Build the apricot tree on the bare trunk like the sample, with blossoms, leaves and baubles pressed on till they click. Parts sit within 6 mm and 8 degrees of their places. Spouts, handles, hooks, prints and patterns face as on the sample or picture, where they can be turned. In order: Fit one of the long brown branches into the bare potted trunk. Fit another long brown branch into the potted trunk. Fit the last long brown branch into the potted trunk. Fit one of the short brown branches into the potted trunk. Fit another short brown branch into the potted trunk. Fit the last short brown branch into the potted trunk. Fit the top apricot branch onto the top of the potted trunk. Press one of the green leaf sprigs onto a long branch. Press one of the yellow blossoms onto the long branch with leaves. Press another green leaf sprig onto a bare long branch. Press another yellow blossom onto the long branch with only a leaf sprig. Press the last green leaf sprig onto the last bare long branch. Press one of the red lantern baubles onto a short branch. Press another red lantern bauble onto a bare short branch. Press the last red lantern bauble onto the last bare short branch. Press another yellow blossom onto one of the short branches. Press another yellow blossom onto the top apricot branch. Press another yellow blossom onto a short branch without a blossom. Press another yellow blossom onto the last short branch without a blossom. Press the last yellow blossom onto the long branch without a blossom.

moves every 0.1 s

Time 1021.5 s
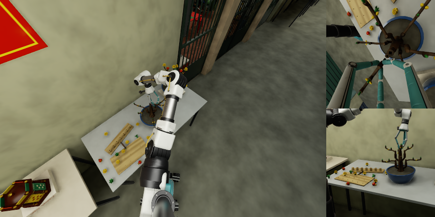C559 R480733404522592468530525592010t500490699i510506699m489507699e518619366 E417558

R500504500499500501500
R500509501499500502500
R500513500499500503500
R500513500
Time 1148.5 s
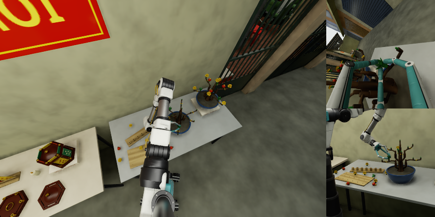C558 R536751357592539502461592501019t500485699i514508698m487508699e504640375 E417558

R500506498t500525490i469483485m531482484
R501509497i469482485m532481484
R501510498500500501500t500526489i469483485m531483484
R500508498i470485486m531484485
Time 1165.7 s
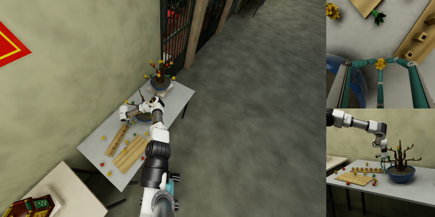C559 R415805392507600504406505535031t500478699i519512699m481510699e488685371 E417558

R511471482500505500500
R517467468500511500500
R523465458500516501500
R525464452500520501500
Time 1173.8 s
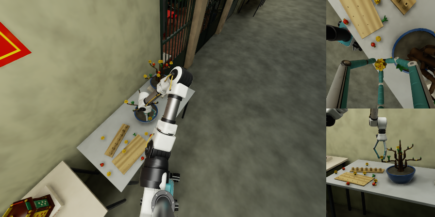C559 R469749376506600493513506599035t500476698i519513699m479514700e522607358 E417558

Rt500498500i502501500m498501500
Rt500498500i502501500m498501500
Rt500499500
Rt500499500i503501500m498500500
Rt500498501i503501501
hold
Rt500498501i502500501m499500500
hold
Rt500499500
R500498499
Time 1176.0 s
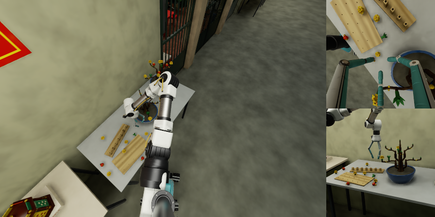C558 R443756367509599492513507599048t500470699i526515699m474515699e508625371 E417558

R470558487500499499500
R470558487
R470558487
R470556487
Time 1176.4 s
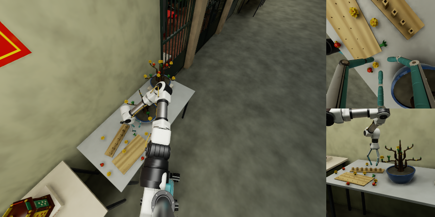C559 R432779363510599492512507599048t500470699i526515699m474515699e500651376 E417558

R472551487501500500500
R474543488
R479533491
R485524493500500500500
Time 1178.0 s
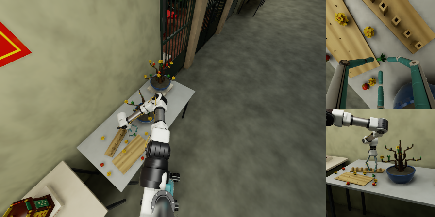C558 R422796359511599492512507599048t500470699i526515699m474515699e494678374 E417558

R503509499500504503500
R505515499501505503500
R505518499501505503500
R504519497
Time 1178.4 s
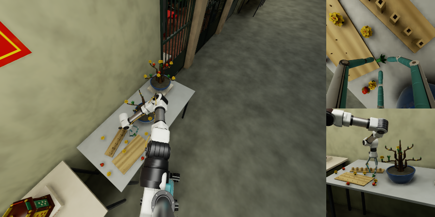C558 R422800359508599492516507598048t500470699i526515699m474515699e495679374 E417558

R502519497
R502517497500501501500
R502515497t500502500i498499500m501499500
R502511498t500504499i495497499m505497499
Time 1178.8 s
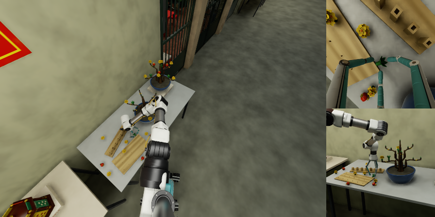C558 R423807359507599491519507598047t500470699i526515699m474515699e494683373 E417558

R502507498t500502500i499499500m501499500
hold
R501501499
hold
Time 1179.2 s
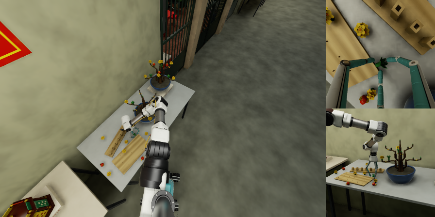C558 R423809359507599492519507598043t500472699i524514699m476514699e494685372 E417558

Rt500505500i495497500m505498500
Rt500511500i490494500m510495500
Rt500512500i490494500m510494500
Rt500512500i490494500m510494500
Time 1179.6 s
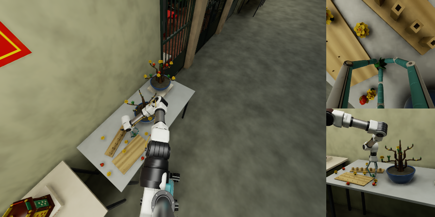C558 R423809359506599492519507598029t500480699i518510699m482511699e494685372 E417558

Rt500501499i497498499m502499499
Rt500504497i492496496m506497497
Rt500505497i490494495m508495496
Rt500508498i490494496m509495497
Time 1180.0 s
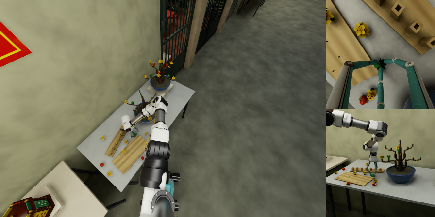C558 R423809359506599492519507598020t500484698i515509699m486508698e494685372 E417558

hold
hold
hold
R500492498
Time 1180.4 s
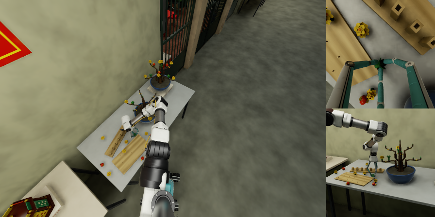C558 R423809359506599492519507598019t500485699i514508699m486508698e494685372 E417558

R501484499
R503471502500499501500
R506461505501498503500
R509450510501497506500
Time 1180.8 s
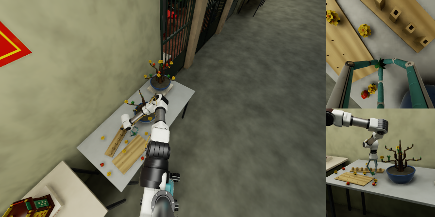C558 R424802359505600492518507598019t500485698i514508699m486508698e496678374 E417558

R511442514502497509500
R513436516502496511500
R515434517502495512500i490494497m509494497e514405497
R515433517503494513500e517406489
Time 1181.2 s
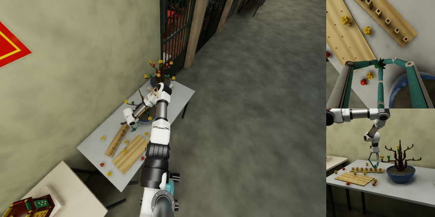C559 R426785364496600494513506599019t500485698i514508699m486508698e500649376 E417558

R516433517503494514500
R516434518504494514500
R516435518504494515500
R517436519504494515500
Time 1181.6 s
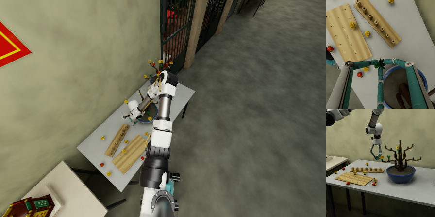C558 R430760372478598498505503600019t500485699i514508699m486508698e508620369 E417558

R518437521505494516500i491495497m509496497
R519441523505494516500e525447463
R519444524506494515500e536466467
R521447527507494515500e555488471
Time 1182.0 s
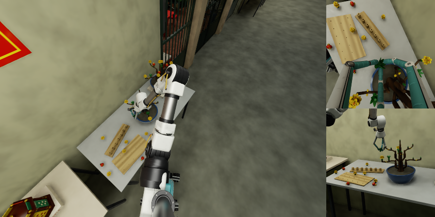C558 R435739381460592501498497600019t500485698i514508699m486508698e518600356 E417558

R523449530507494516500e575513474
R526454533507494516500e586534477
R527458535507494516500e586552480
R528464540507494515500e577564483
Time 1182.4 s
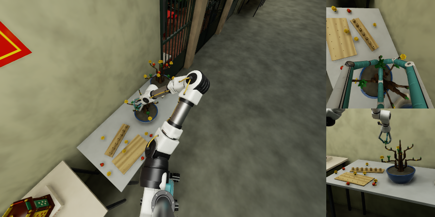C558 R442722393444582506493488599019t500485698i514508699m486508698e543606346 E417558

R530471545508494515500e566573486
R532479550508494515500e553579490
R534489554509494515500
R534501555509495515500
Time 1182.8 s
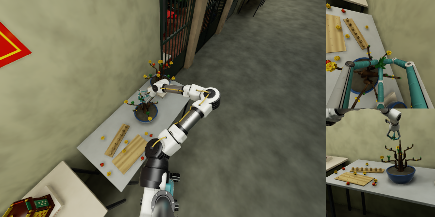C558 R451714410429570509489477597019t500485698i514508699m486508698e563630341 E417558

R533513554509496514500
R531525551508496514500
R528536547508497513500
R525546542508497512500
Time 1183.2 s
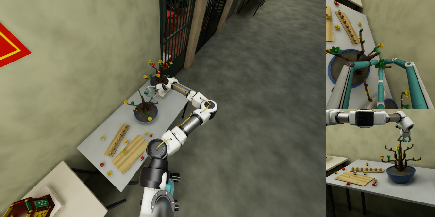C558 R462720428418556511489466594019t500485698i514508699m487508698e567657342 E417558

R522553537508498511500
R518553530508498510500
R514549524506499508500
R510540517505499506500
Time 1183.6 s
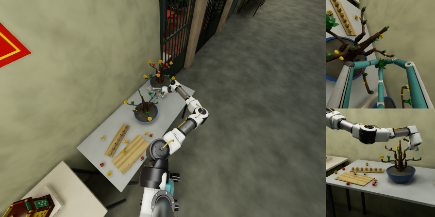C559 R468735438412545513492458590019t500485698i514508699m487508698e560681344 E417558

R507530512504500504500
R504519507
R501510503501500501500
hold
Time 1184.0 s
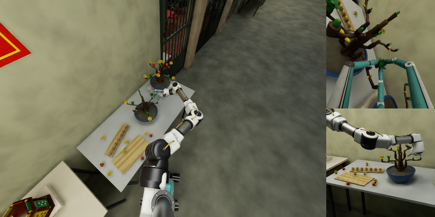C559 R470745443409540514493454589019t500485699i514509699m486508698e555689345 E417558

R499499499
hold
hold
hold
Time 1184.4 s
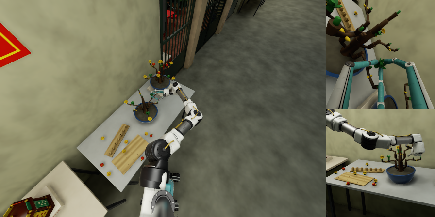C559 R471745443409540513493454589019t500485699i514509699m486508698e555689345 E417558

hold
R498499498
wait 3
R497502499497500499500
R495505500495500498500
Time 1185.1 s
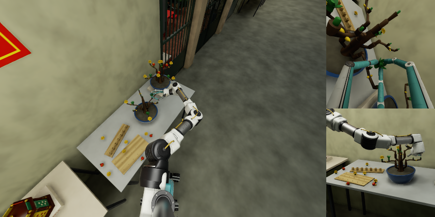C559 R470745443409540514493454589020t500485699i515509699m486508698e555689346 E417558

R495507500494500498500t500506498i490493496m508494497
R495508500495500498500
R497507499496500499500
R498505499
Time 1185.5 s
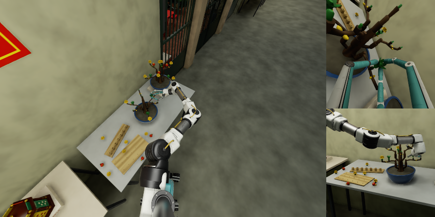C559 R469749443410542511492461592020t500484699i514508699m486508698e552688348 E417558

R498505498
R498505498
R499505498
R499505498
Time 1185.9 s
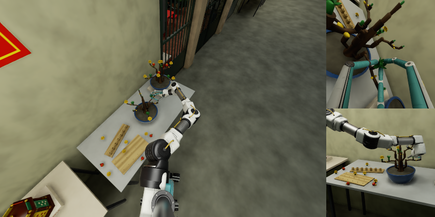C559 R469751444410542510492462592020t500484699i515508699m486508698e551689349 E417558

hold
hold
hold
R499503498t500511497i483491494m513491496
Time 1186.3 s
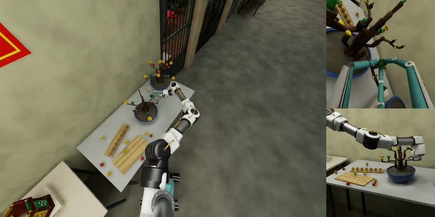C559 R469752444410542510492462592020t500484699i515508699m487509698e551690349 E417558

R499505499t500521492i470484486m525483488
R499508499t500532486i457476476m538475479
R499509499i456475475m538474478
R499511499
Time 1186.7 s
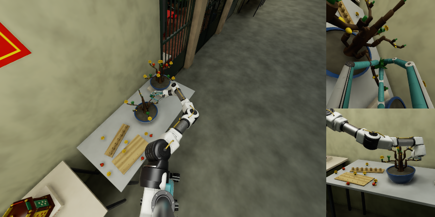C558 R469753444410542510493461592017t500488697i515509699m489509698e549691350 E417558

R500512500i457475476
R500512500t500528488m536473478
Rt500529487m537474478
hold
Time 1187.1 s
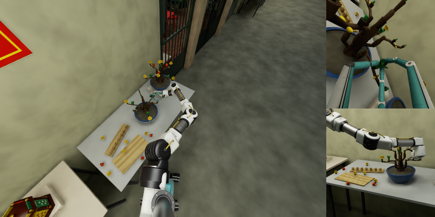C558 R468753446409541510493461592017t500489697i517509699m490510698e547692352 E417558

hold
hold
R500505499t500526489i457476478m533475480
R500500498t500523491i460479481m529477484e503494501
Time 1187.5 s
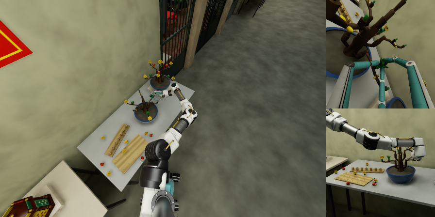C558 R469754446409541510493461592017t500489696i518509699m491511697e547692353 E417558

R500496498t500521492i463481483m526479485
R500493498t500519493i466482485m525480487
R499491498t500518493i468483486m524481488
R499491497i470484487m523482488
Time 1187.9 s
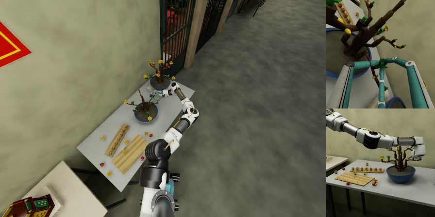C558 R469752444410542510492462592018t500487697i517508699m490510698e550689350 E417558

R499493496t500518494i472486489m523484489
Rt500512496i481491493m515489493
Rt500511497m514489494
hold
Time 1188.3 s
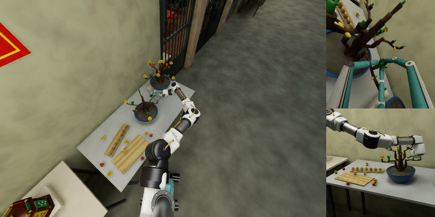C559 R469751443410543510492462592018t500487697i517508699m489510698e551688349 E417558

Ri482490494
hold
R500500499499500502500t500520492i474486489m523486489
R502502501497500506500t500523491i471484487m526484487
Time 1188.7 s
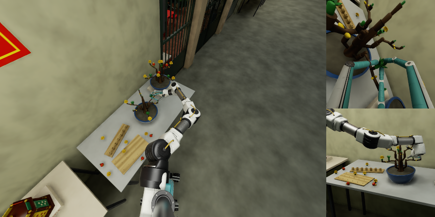C559 R469750443410542510492462592018t500486698i517508699m489510698e551689349 E417558

R503506502495500509500i470483487m527483487
R502509502495500510500
R501511500495500508500t500523491i467482485m528481486
R500511499t500527489i463480482m532479483
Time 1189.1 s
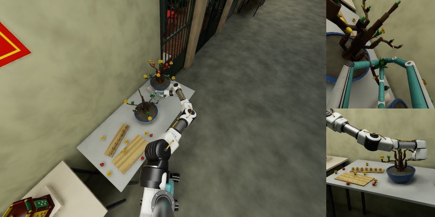C558 R470752444406533508496466594018t500487697i517507699m490510698e545694352 E417558

R500510499t500530487i459478479m535477480
R500511499t500532486i456477477m536476479
R501511500m534475479
R501511500500501498500t500531486i453478476
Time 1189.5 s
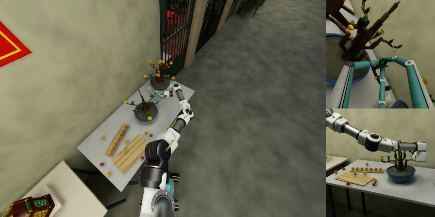C558 R469753445405530507497467594017t500488697i520506700m494511697e541696354 E417558

Ri452479475m531473480
Rt500529487m532473479
hold
hold
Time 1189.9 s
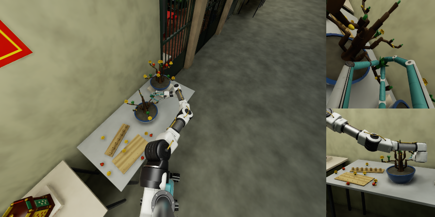C558 R469754447405530508498467594018t500488696i521505699m495511697e540697356 E417558

R501504500t500524490i457482480m526477484
R501498499t500520492i461484483m522479487
R501494499t500518494i464486486m519481489
R501492498t500517495i468488488m517483491
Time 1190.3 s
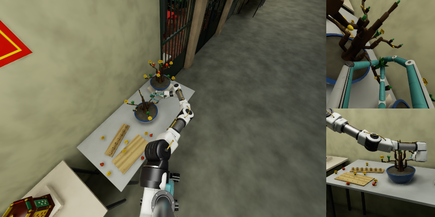C558 R470753446405531508497468595018t500487697i520505699m494510697e542696354 E417558

R500491498t500516495i471489489m516485491
R499491497t500516494i473490490m516487491
Rt500516494i476490491m517488492
Rt500513496i481491494m514491494
